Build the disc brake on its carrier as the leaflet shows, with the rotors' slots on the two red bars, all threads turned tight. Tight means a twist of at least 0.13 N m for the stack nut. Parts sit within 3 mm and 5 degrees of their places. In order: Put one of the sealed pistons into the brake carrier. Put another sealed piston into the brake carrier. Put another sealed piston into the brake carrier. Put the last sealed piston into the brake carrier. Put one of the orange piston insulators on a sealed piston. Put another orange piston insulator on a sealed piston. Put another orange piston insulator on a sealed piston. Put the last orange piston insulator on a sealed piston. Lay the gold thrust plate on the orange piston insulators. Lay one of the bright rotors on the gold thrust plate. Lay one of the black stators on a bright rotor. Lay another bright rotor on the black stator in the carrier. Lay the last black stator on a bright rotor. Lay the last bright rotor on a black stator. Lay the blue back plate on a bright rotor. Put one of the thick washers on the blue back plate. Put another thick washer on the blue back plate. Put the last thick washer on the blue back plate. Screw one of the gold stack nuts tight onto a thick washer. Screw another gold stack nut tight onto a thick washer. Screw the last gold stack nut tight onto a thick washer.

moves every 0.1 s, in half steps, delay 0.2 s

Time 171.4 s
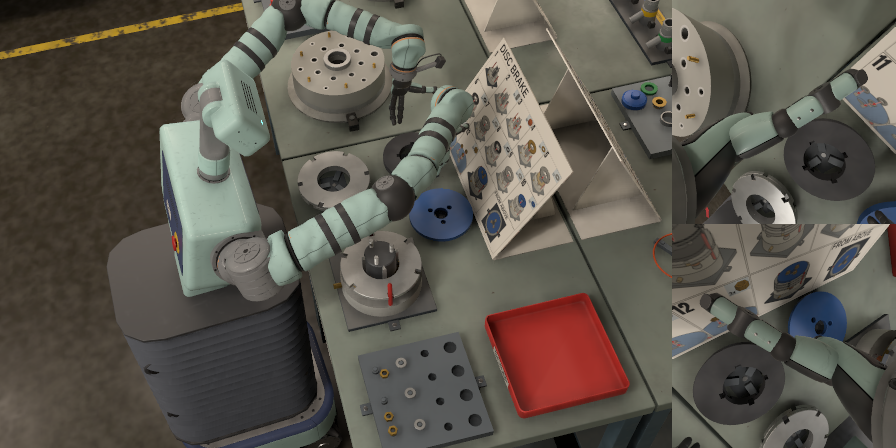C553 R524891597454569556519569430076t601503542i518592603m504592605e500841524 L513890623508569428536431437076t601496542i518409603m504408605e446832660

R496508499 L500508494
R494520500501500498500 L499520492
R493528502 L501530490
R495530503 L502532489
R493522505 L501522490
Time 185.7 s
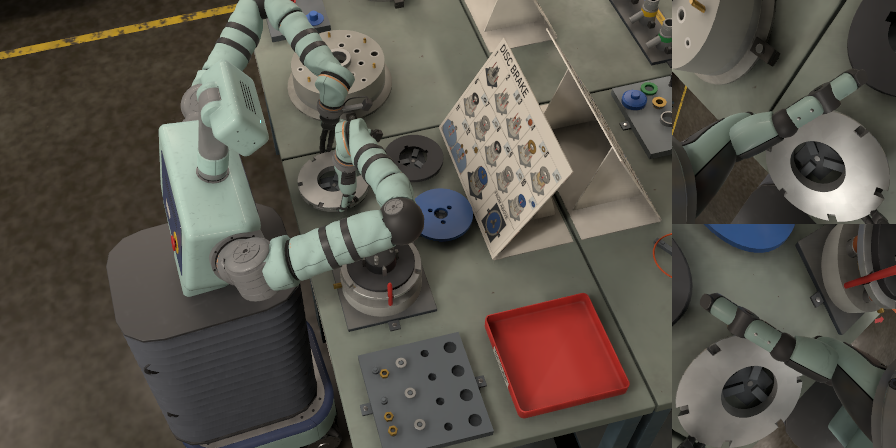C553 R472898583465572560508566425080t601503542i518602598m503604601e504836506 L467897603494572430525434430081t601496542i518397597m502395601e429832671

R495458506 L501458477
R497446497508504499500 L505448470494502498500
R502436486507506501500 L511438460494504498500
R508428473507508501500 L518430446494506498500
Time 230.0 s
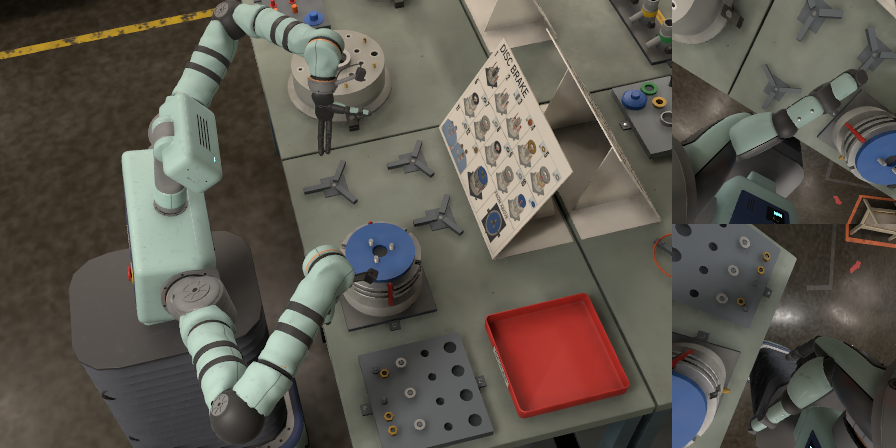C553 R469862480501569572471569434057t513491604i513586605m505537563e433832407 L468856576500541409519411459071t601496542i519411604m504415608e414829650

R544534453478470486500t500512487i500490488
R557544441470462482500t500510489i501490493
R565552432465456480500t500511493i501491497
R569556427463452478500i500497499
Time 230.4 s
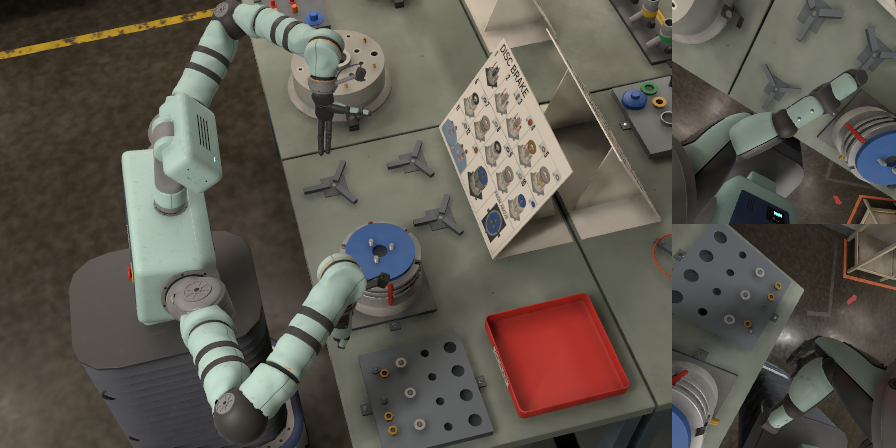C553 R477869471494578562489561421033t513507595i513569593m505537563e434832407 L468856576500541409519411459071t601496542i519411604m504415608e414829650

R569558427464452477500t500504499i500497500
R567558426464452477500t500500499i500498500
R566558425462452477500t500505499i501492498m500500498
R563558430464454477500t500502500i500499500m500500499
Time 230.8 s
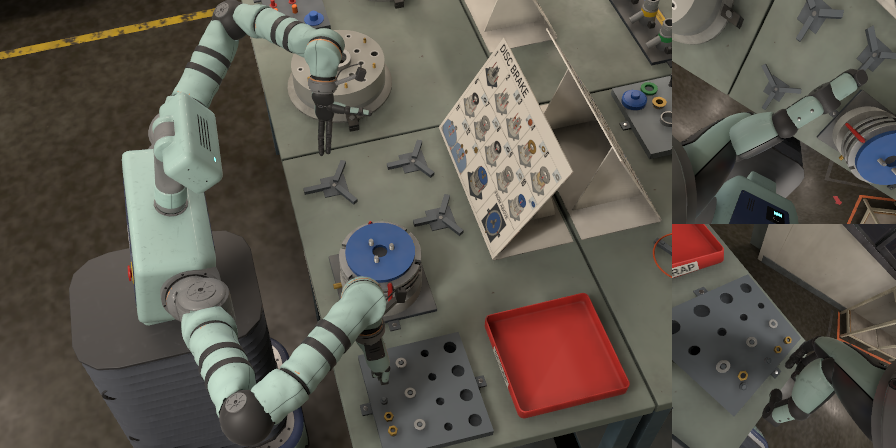C553 R492882454489593536528538412021t513516590i514562591m505537563e436834407 L468856576500542409519411459071t601496542i519411604m504415608e414829650

R558556436469458478500t501504500i501495499m500500499
R546550447473466482500t501499501i500503501m500500501
R534542461479474487500
R520528477488484489500i499504501
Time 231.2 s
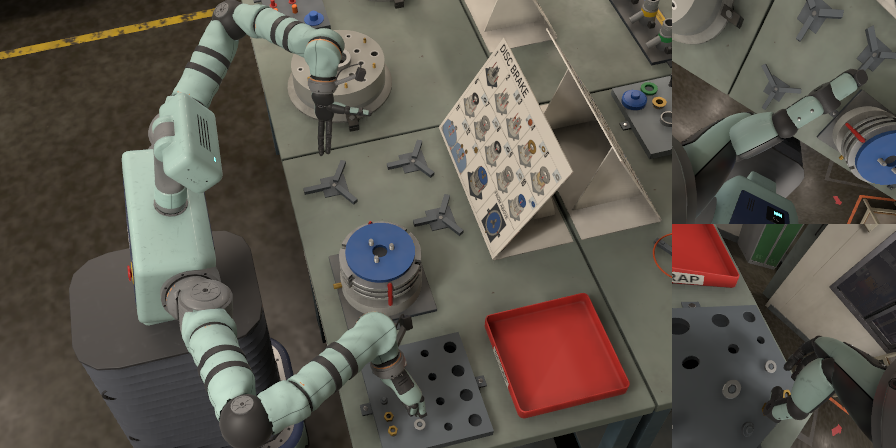C553 R505894440494599512557513419016t513519590i514558591m505537562e436836407 L468856576500542409519411459071t601496542i519411604m504415608e414829650

R509516489494492492500
R501506496
R498500499498498499500
hold
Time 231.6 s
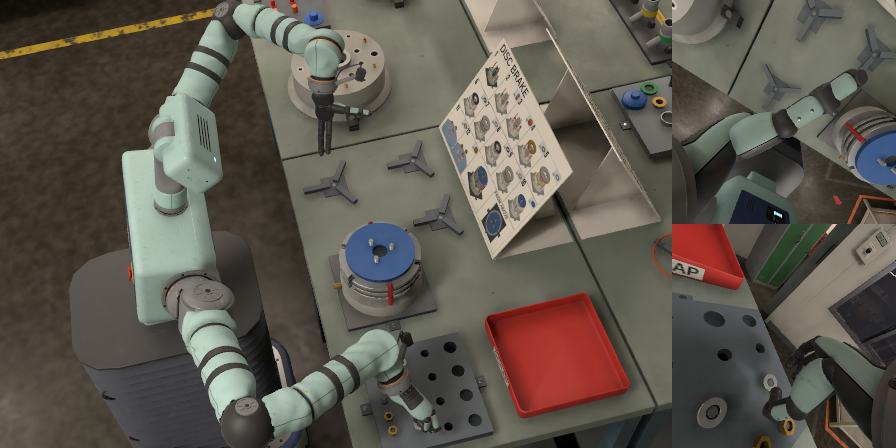C553 R510902433500600500568500427019t514518591i514561592m505537562e436838406 L468856576500542409519411459071t601496542i519411604m504415608e414829650

hold
hold
R499502502t500503500i500497500
R499510502t500504499i501496499m500500499
R497516500t500502500i500498500m500499500
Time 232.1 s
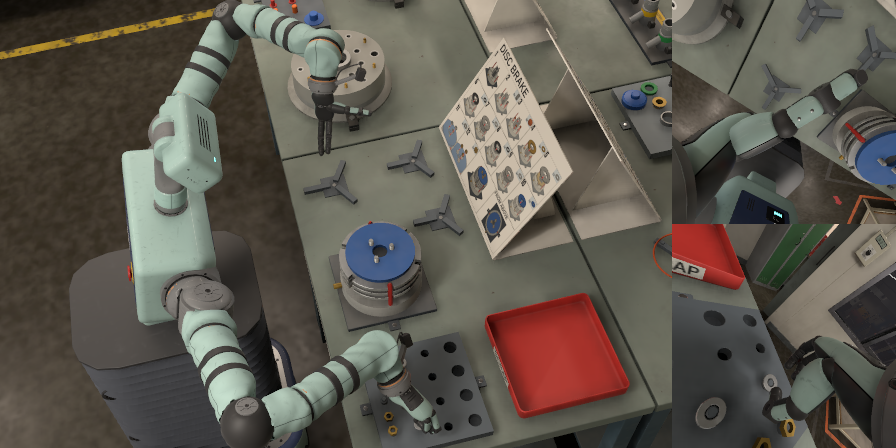C553 R510902433500600500568500427019t514518591i514561592m505537562e436838406 L468856576500542409519411459071t601496542i519411604m504415608e414829650

R497520500t500504499i501496499m500500499
R497516500t500509497i501491496m500500497
R497508500t500499500i500499500m500500501
R499502502t500497501i499503501
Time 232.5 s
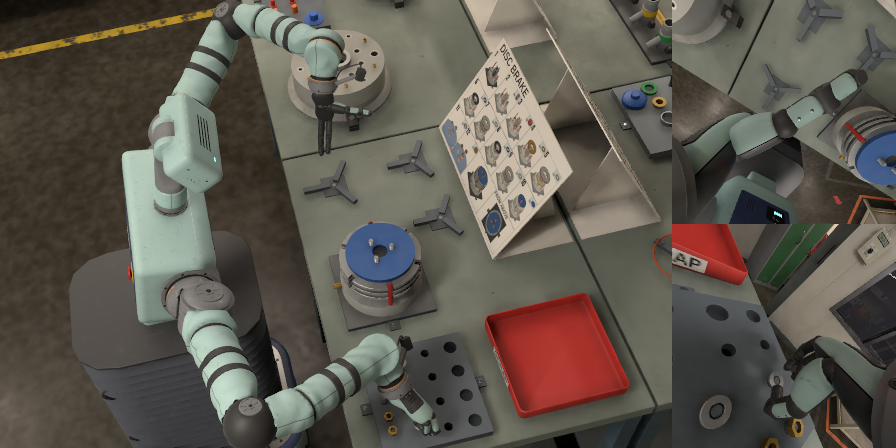C553 R510906433500600500568500427014t514521590i514558591m505536562e437839406 L468856576500542409519411459071t601496542i519411604m504415608e414829650

Rt500495502i499506503m500500502
hold
hold
R497496500t500502500i500497500
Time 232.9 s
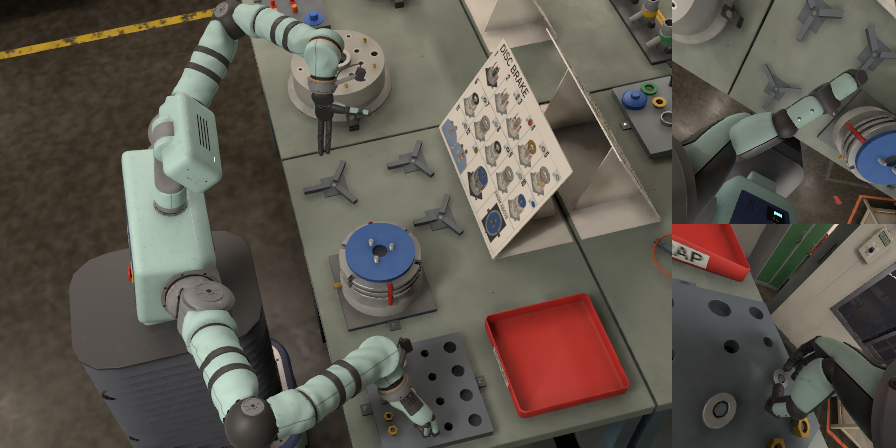C553 R510908433500600500568500427013t514522590i514557591m505536563e438839406 L468856576500541409519411459071t601496542i519411604m504415608e414829650

R497496500500496500500t501505500i501495500
R497496500500494500500i501495500
R497496500500494500500t500503500i500495500
Rt500498499i500499499
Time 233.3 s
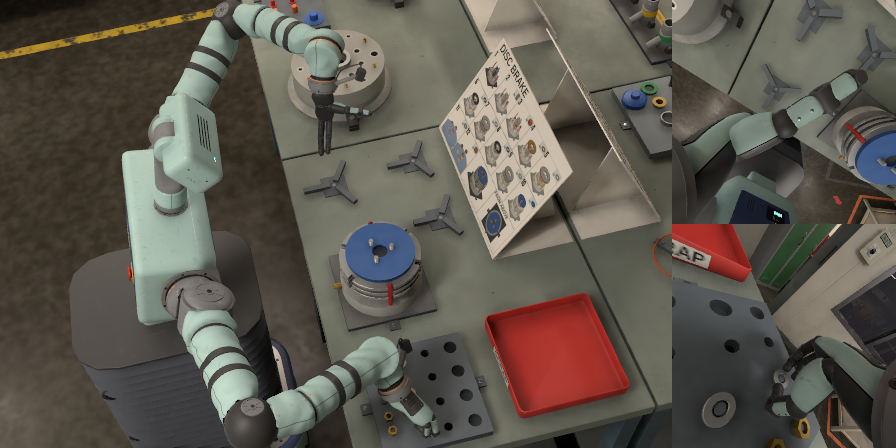C553 R511908433500600500570500428010t515523591i515555592m505536562e437839406 L468856576500542409519411459071t601496542i519411604m504415608e414829650

R497496500501496498500t500501499i501497498m500500498
R497496500501494498500t500502498i501497498m500500497
R497496500500494500500t500504499i500497499
R497498500500494500500i500497499m500500497
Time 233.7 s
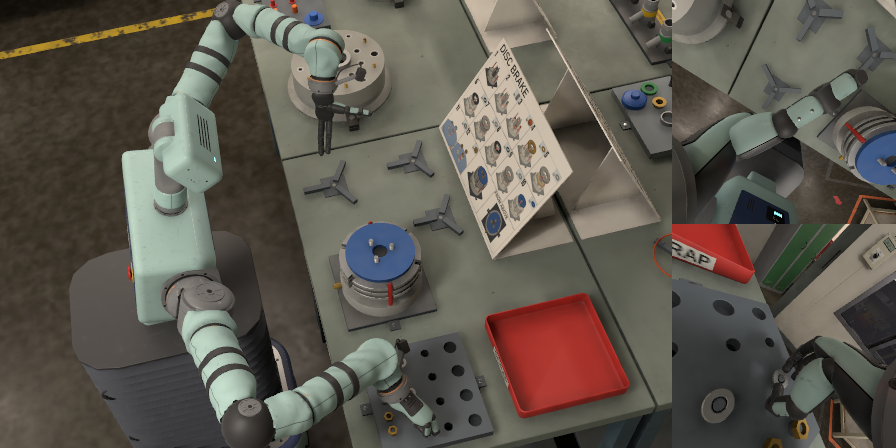C553 R510908433500600500572500431009t515523590i515553591m505536561e436839406 L468856576500541409519411459071t601496542i519411604m504415608e414829650

R497498500500494500500i500496499
R499492502m500500497
R499486502
R497476500
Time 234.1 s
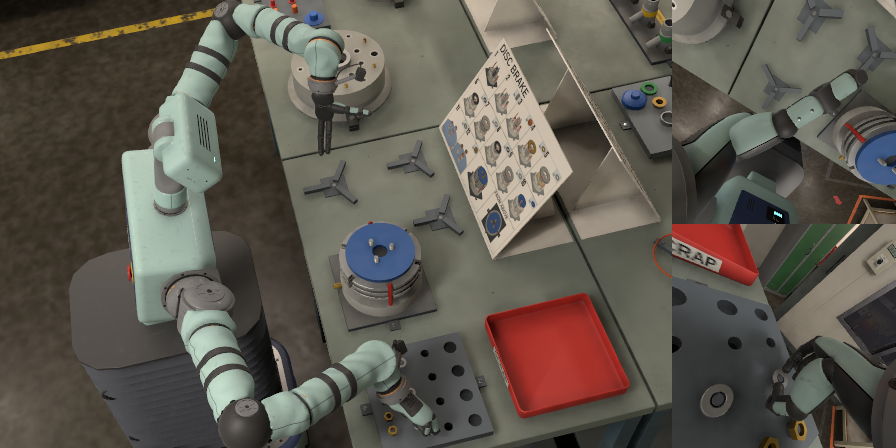C553 R510908433500600500575500434008t514524590i515553591m505537558e435839406 L468856576500541409519411459071t601496542i519411604m504415608e414829650

R496468505t500504498m500500498
R494458516
R491452532501502498500
R487450552503502497500
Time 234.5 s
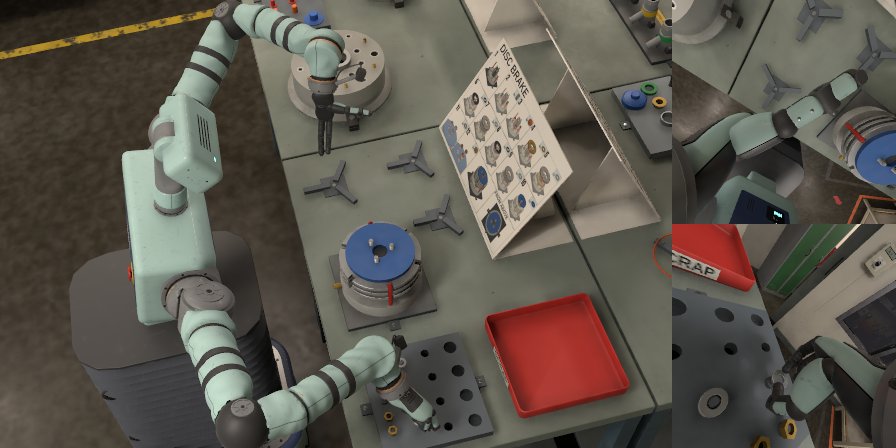C553 R510902434500600500575500434008t514524591i515553592m505537556e434838405 L468856576500542409519411459071t601496542i519411604m504415608e414829650

R482450572503502497500
R478450589504504495500
R475450602504504495500e556496527
R472450608505502497500e564486540
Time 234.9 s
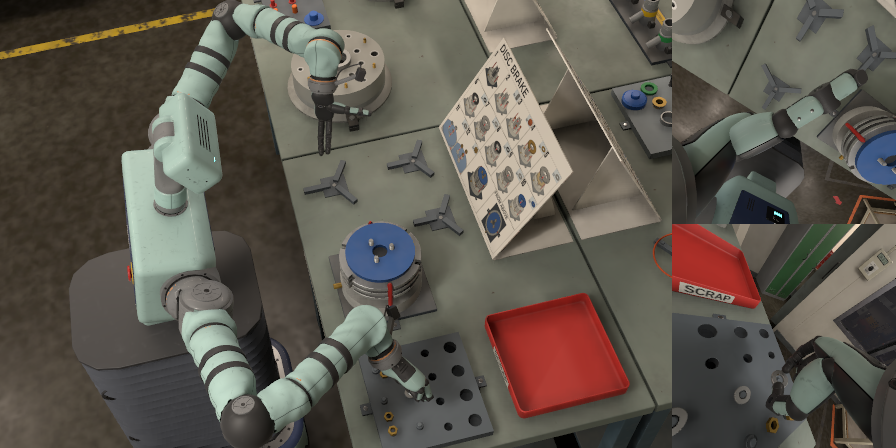C553 R507892447503600502574499433008t514524590i515553592m505537555e436837407 L468856576500542409519411459071t601496542i519411604m504415608e414829650

R474448610505502497500e572484552
R474450610505504497500
R472452611507504495500
R472456611507504495500
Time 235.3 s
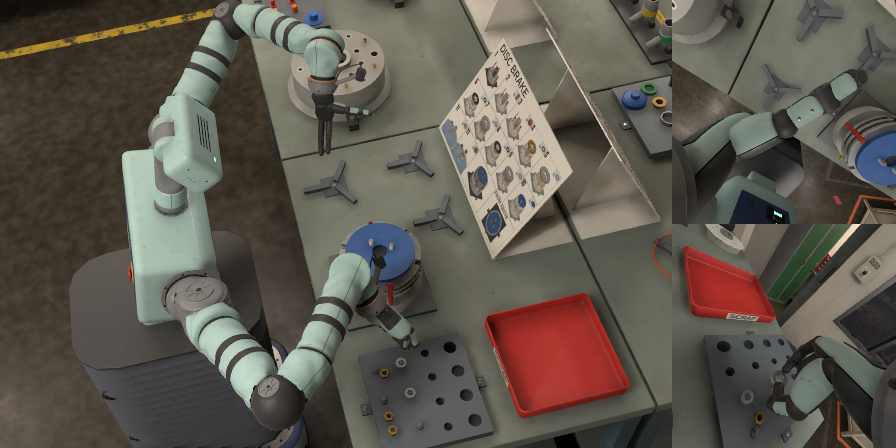C553 R502881470506600506573499431008t514524590i515553592m505537555e449835414 L468856576500542409519411459071t601496542i519411604m504415608e414829650

R471464613505504497500e560454595
R472474614505504497500e548444603
R472480614505502494500e542454608
R472492608505502494500e534466607
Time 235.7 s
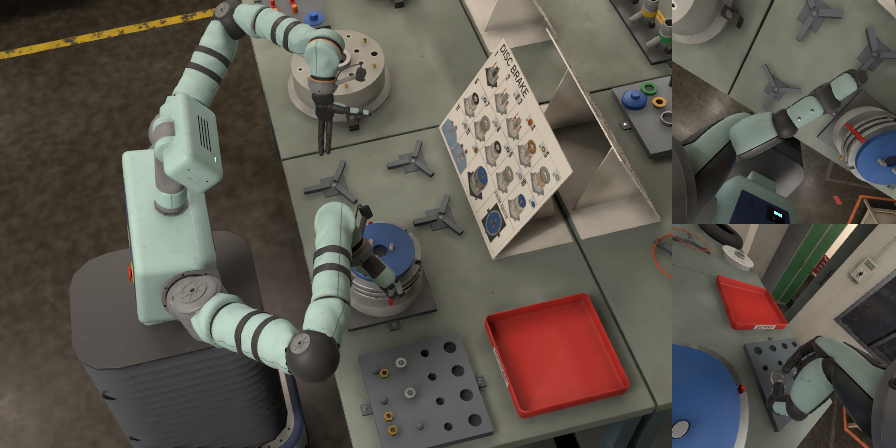C553 R497873495510599510570500429008t514524590i515553592m505537555e464827431 L468856576500542409519411459071t601496542i519411604m504415608e414829650

R473502601507504495500e528478602
R477508581505502497500e524498585
R484512558504500498500e520512562
R491512535504500498500e511508536
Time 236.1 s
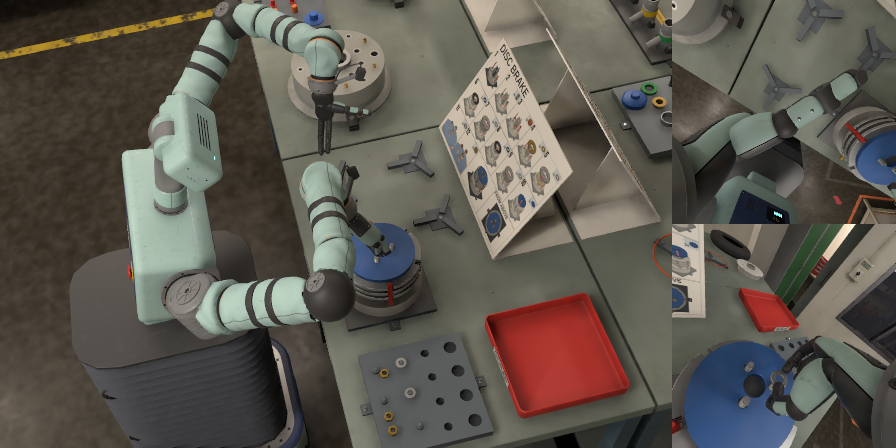C553 R492873519514598512568499427008t514524590i515553592m505537555e471819455 L468856577500541409519411459071t601496542i519411604m504415608e414829650

R495510515e506504518
Re503504505
R496500499
hold
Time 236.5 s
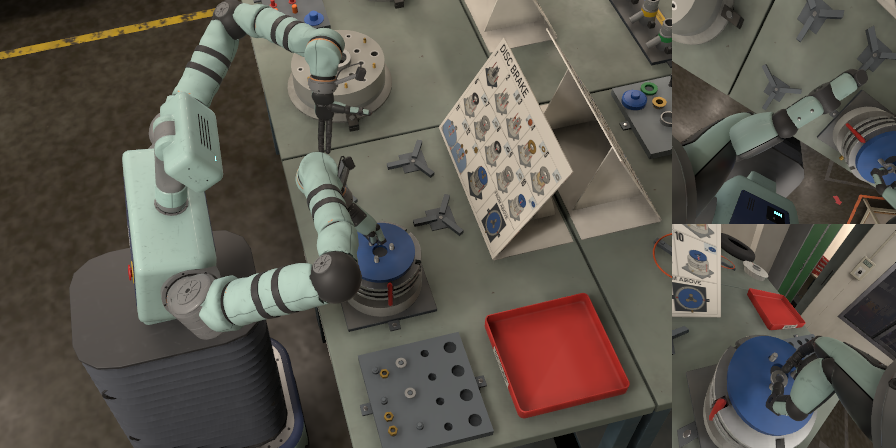C553 R490875526515598514568500427008t514524590i515553592m505537555e474819465 L468856577500541409518411459071t601496542i519411604m504415608e414829650

hold
hold
hold
hold
